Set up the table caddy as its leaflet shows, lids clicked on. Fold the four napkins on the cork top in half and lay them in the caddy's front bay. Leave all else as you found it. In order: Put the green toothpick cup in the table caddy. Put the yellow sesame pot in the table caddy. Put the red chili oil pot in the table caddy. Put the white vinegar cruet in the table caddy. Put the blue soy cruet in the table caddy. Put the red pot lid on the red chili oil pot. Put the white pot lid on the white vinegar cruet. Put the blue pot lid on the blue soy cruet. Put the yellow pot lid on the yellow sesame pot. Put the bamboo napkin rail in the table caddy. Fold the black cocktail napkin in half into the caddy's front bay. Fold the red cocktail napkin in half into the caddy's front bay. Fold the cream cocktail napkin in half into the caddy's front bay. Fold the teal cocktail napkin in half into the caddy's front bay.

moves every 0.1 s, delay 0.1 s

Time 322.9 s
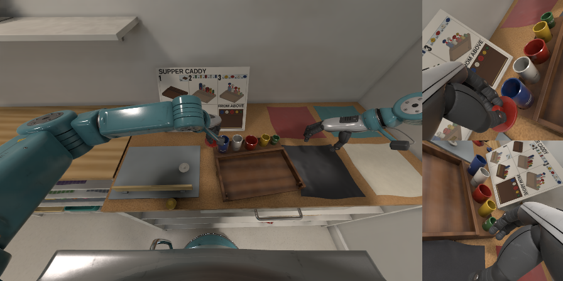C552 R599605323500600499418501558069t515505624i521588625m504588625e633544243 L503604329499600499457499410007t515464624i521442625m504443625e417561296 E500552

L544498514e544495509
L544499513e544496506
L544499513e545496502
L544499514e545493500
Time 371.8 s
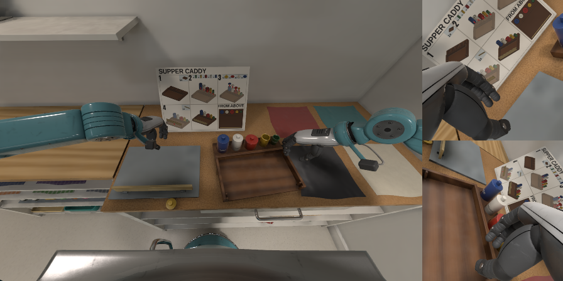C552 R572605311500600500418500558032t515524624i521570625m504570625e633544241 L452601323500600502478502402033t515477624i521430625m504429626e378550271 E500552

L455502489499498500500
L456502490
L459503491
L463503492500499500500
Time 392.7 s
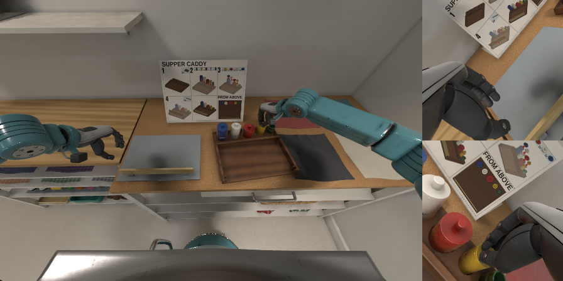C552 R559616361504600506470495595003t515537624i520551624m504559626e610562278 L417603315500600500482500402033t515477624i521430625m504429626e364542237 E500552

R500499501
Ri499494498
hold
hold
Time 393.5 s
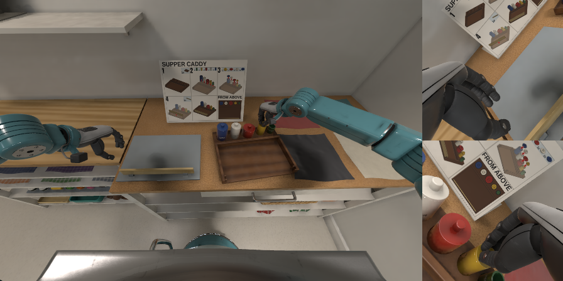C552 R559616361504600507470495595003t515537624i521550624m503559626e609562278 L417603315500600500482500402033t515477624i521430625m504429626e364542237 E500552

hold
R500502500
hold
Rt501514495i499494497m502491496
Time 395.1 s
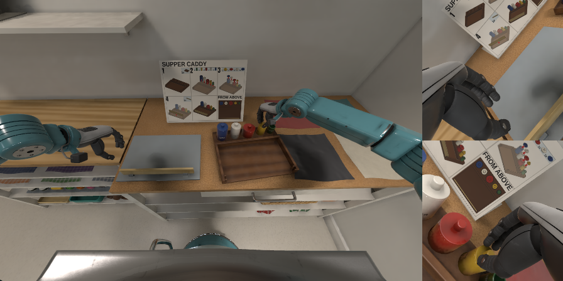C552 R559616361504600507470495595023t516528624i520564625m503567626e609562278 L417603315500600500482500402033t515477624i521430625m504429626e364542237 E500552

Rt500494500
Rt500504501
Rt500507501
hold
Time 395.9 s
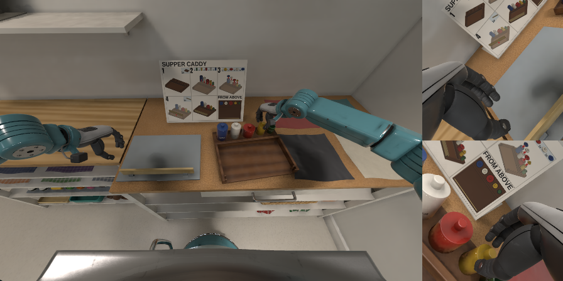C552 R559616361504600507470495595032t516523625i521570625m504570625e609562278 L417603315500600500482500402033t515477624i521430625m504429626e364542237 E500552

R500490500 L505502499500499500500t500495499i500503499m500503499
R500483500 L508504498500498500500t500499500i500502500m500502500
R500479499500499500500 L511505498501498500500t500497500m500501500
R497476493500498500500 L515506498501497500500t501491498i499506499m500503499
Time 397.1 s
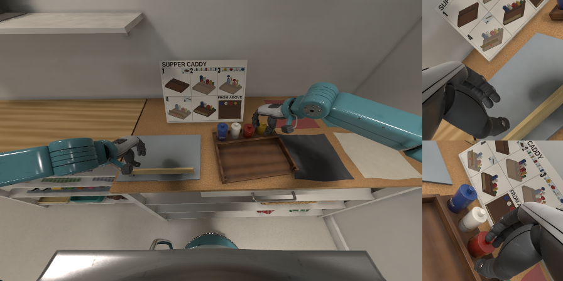C552 R548604339502600504442497581032t516523625i521570625m504570625e617556272 L436612312500600503496503400028t515474625i521432625m504431625e369551253 E500552

R483502463497485500500 L520513497501495500500
R484502466497486500500 L515515497
R485502469498487501500 L511516498
R488501475499490501500 L506515499e506506507
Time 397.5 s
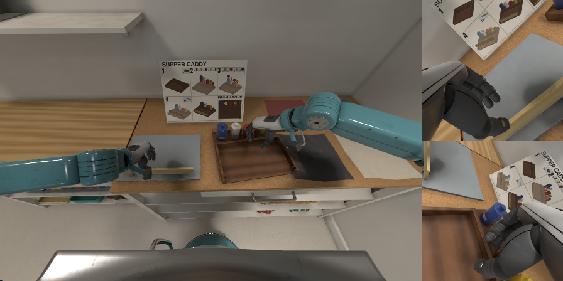C552 R540605322500600502424499565032t516523625i521570625m504570625e620556268 L444618310500600504501504400028t515475624i521432625m504431625e375559262 E500552

R491501480499492500500 L503512500
R494501487499494500500 L502508501
R496501492499496500500 L501505500
R498500496 L500503500
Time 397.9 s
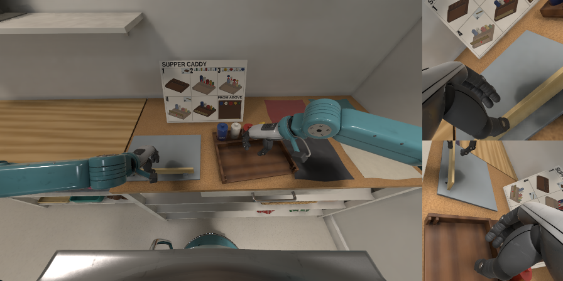C552 R538605317500600501419500558032t516523625i521570625m504570625e620556267 L445622310500600504501504400028t515475624i521432625m504431625e376560264 E500552

hold
hold
hold
R500500500 L500507500
L500514500
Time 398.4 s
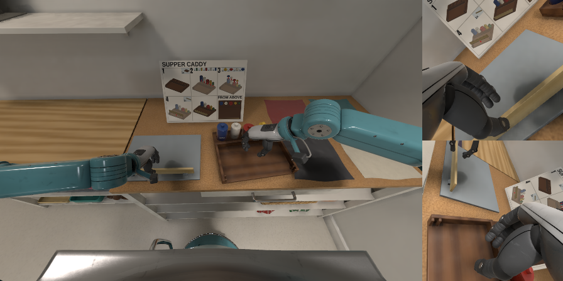C552 R537605316500600500418500558032t516523625i521570625m504570625e620556267 L445623310500600504501504400028t515475624i521432625m504431625e376561264 E500552

L500517500
L500516499
L500510499
L499504500
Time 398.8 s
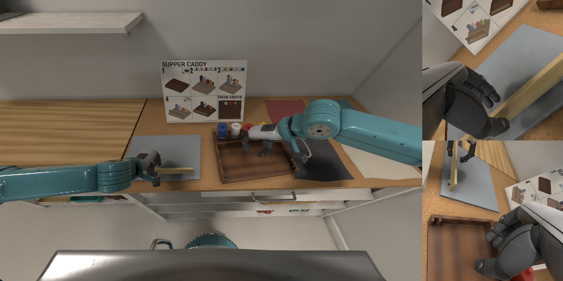C552 R537605316500600500418500558032t516523625i521570625m504570625e620556267 L445629310500600504501504400028t515475624i521432625m504431625e377564263 E500552

hold
hold
hold
Lt500494500i500505500m500505500
hold
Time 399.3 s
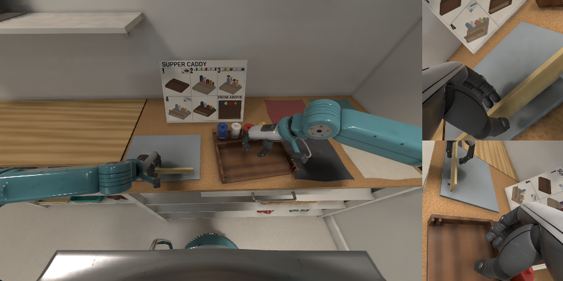C552 R537605316500600500418500558032t516523625i521570625m504570625e620556267 L445630310500600504501504400028t515474624i521432625m504431625e377564263 E500552

Li500505500m500505500
Lt500495500i500505500m500505500
Lt500496500i500505500m500505500
Lt500495500i500505500m500505500
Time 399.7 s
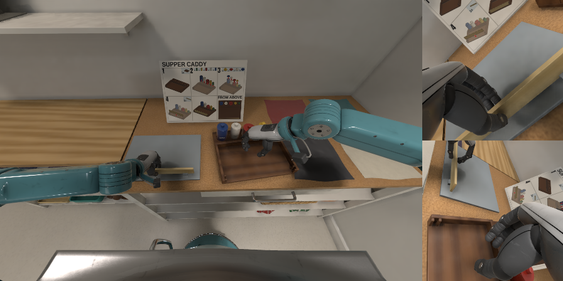C552 R537605316500600500418500558032t516523625i521570625m504570625e620556267 L445630310500600504501504400014t515468625i521439626m504438626e377564263 E500552

Lt500495500i500506500m500506500
Lt500495500i500506500m500505500
Lt500499500i500506500m500506500
Lt501494498i500504498m500502499
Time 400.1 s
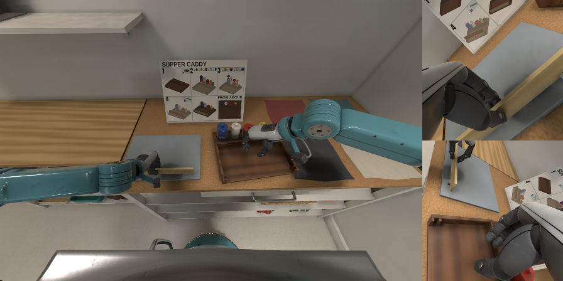C552 R537605316500600500418500558032t516523625i521570625m504570625e620556267 L445630310500600504501504400005t515464625i521444626m504444626e377564263 E500552

Lt502482493i499510495m500504497
Lt503472487i499515492m500507495
Lt503471486i499518491m500509495
Lt503473487
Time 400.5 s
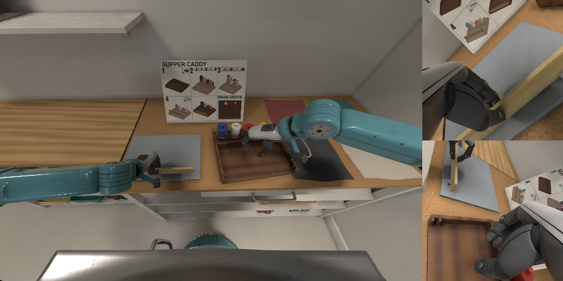C552 R537605316500600500418500558032t516523625i521570625m504570625e620556267 L445630310500600504501504400002t515462624i521445625m504444625e377564263 E500552

Lt503473488
hold
hold
L500497500
L500493500
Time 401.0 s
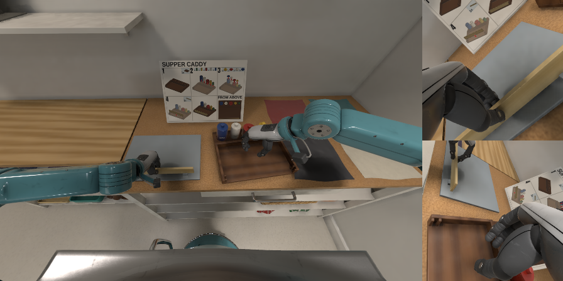C552 R537605316500600500418500558032t516523625i521570625m504570625e620556267 L445630310500600504501504400002t515462624i520445625m504444625e377564263 E500552

L500489500
L500485500
L500482500
L500480500
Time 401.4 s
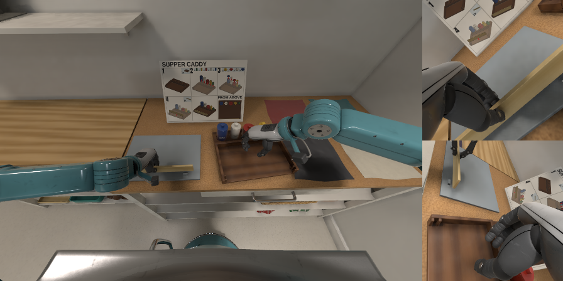C552 R537605316500600500418500558032t516523625i521570625m504570625e620556267 L445624310500600504501504400002t515462624i520445625m504444625e376561263 E500552

L500482500
L500485500
L500489500
L500493500
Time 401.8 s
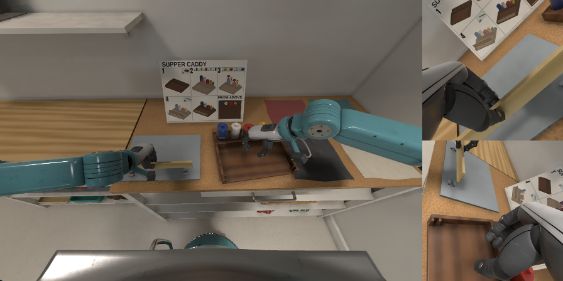C552 R537605316500600500418500558032t516523625i521570625m504570625e620556267 L445617310500600504501504400002t515462624i520445625m504444625e375559263 E500552

hold
hold
L500499500
hold
hold
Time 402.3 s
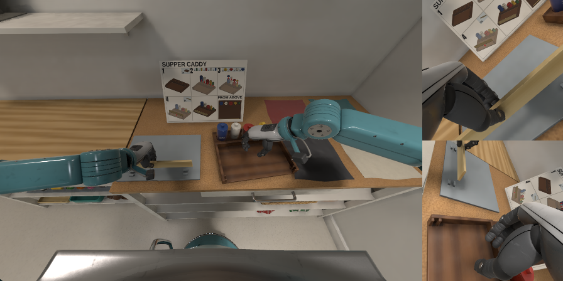C552 R537605316500600500418500558032t516523625i521570625m504570625e620556267 L445616310500600504501504400002t515462624i520445625m504444625e375559263 E500552

B500497500
B500489500
B500478500
B500466500
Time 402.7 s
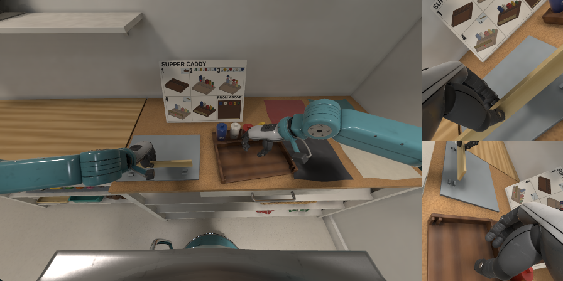C552 R537605316500600500418500558032t516523625i521570625m504570625e621556267 L445616310500600504501504400002t515462624i520445625m504444625e376559263 E500552

B500456500
B500448500
B500442500
B500438500
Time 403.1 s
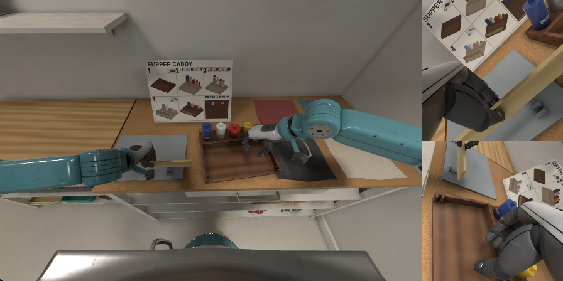C552 R537605316500600500418500558032t516523625i521570625m504570625e621556267 L445616310500600504501504400002t515462624i520445625m504444625e375559263 E500552

Lt503474488 B500437500
B500438500
B500441500
B500446500
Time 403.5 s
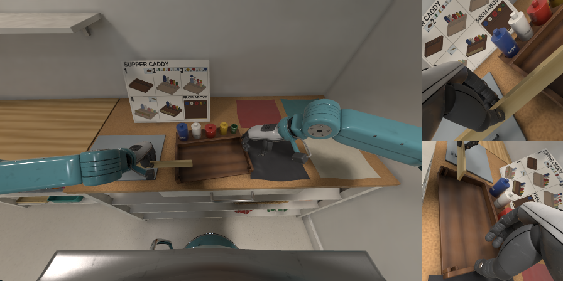C552 R537605316500600500418500558032t516523625i521570625m504570625e620556267 L445616310500600504501504400002t515462624i520445625m504444625e375559263 E500552

B500453500
B500462500
B500473500
B500484500
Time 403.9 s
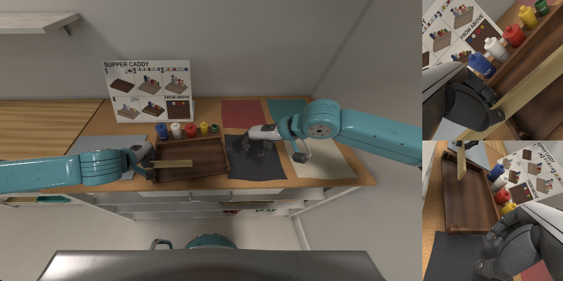C552 R537605316500600500418500558032t516523625i521570625m504570625e620556267 L445616310500600504501504400002t515462624i520445625m504444625e374559263 E500552

hold
hold
L502500500 B500500500
L508500499500499500500
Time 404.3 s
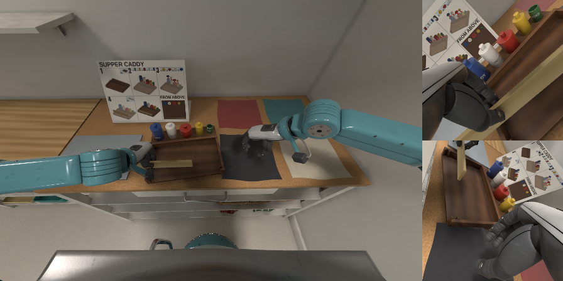C552 R537605316500600500418500558032t516523625i521570625m504570625e620556267 L445616310500600504501504400002t515462624i520445625m504444625e375559263 E500552

L515500499501498500500
L519501498501498500500
L523502497501498500500
L528502497501497500500
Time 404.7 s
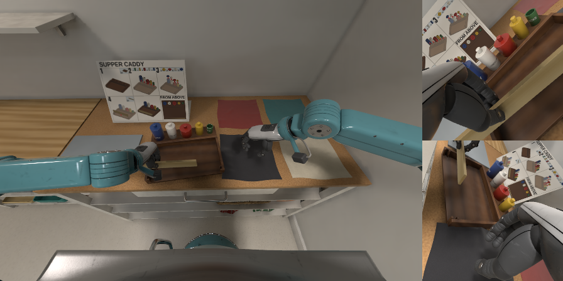C552 R537605316500600500418500558032t516523625i521570625m504570625e620556267 L452616309500600505504505400002t515462624i520445625m504444625e382564270 E500552

L532502497501496500500
L534502497501496500500e535517526
L532502497501497500500e535514523
L529502497501498500500t502474488m501510495e532513518
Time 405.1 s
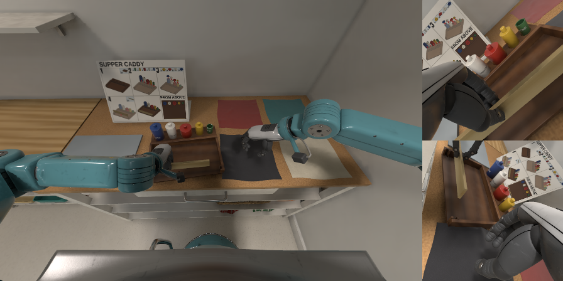C552 R537605316500600500418500558032t516523625i521570625m504570625e620556267 L463617308500600507509507401002t515462624i520445625m504444625e392570278 E500552

L521505498501498500500e525512511
L514508499
L507509499500499500500
L502507499
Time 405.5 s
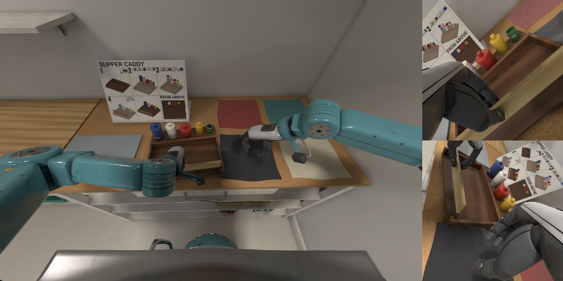C552 R537605316500600500418500558032t516523625i521570625m504570625e620556267 L473619308500600508511508401002t514462624i520445625m504444625e403575283 E500552

L500504500
hold
L500500500
hold
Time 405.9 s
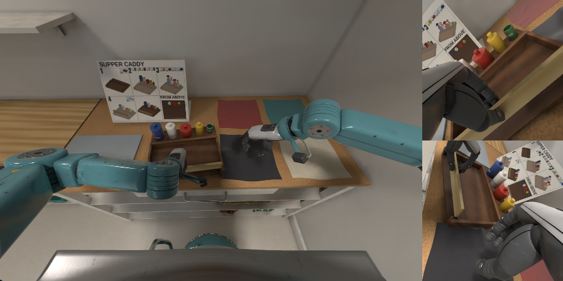C552 R537605316500600500418500558032t516523625i521570625m504570625e620556267 L474621307500600508512508401002t514462624i520445625m504444625e403576283 E500552

hold
L501500500
L502500499501499500500
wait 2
L500500500
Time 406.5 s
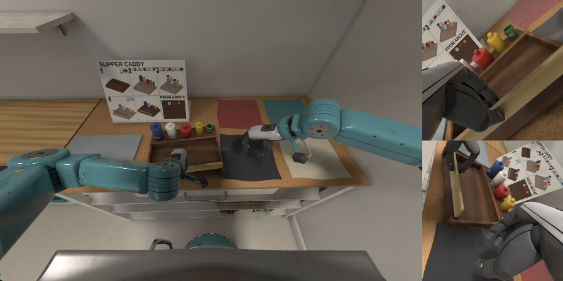C552 R537605316500600500418500558032t516523625i521570625m504570625e620556267 L474621307499600509513509401002t514462624i520445625m504444625e404577283 E500552

L500501500
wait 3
L500500501
hold
hold
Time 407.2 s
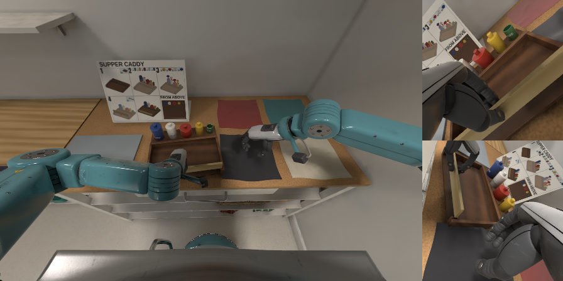C552 R537605316500600500418500558032t516523625i521570625m504570625e620556267 L474622307499600509513509401002t514462624i520445625m504444625e404577283 E500552

L500501500
hold
L500502500
L500502500
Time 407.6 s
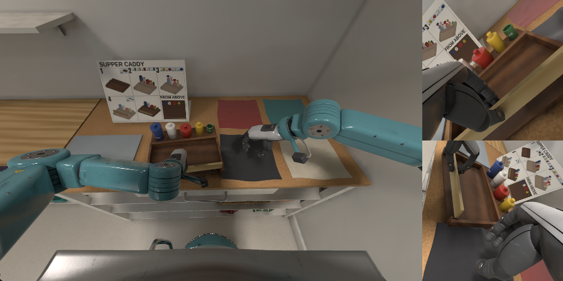C552 R537605316500600500418500558032t516523625i521570625m504570625e620556267 L474622307499600509513509401002t514462624i520445625m504444625e404577283 E500552

L500502500
L500503500
L500503500
hold
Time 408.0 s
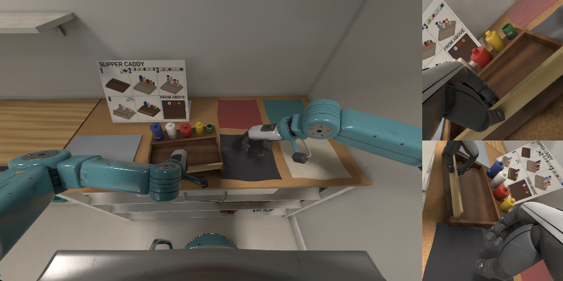C552 R537605316500600500418500558032t516523625i521570625m504570625e620556267 L474624307499600509513509401002t514462624i520445625m504444625e404577282 E500552

hold
L500500500
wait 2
L500501500500499500500
L500503500
L500505500
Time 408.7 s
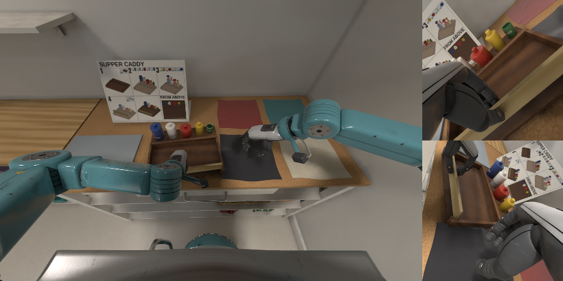C552 R537605316500600500418500558032t516523625i521570625m504570625e620556267 L474624307499600509514509401002t514462624i520445625m504444625e404578282 E500552

L500506500
L500506500
L500505500
L500505500
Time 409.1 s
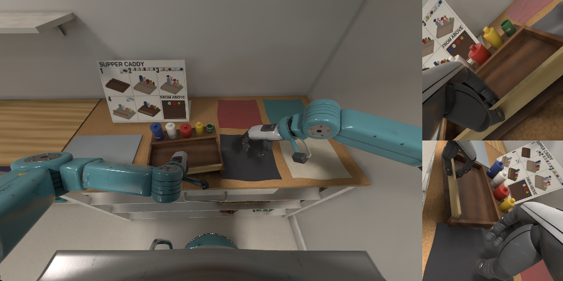C552 R537605316500600500418500558032t516523625i521570625m504570625e620556267 L474627307499600509514509401002t514462624i520445625m504444625e404579282 E500552

L500505500
L500504500
L500503500
hold
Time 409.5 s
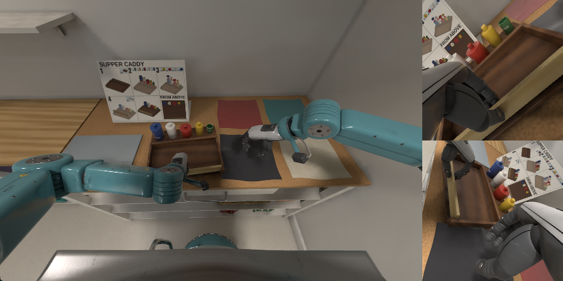C552 R537605316500600500418500558032t516523625i521570625m504570625e620556267 L474629307499600509514509401002t514462624i520445625m504444625e404580281 E500552

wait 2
L500501500
L500503500
L500504500
L500504500e500499501
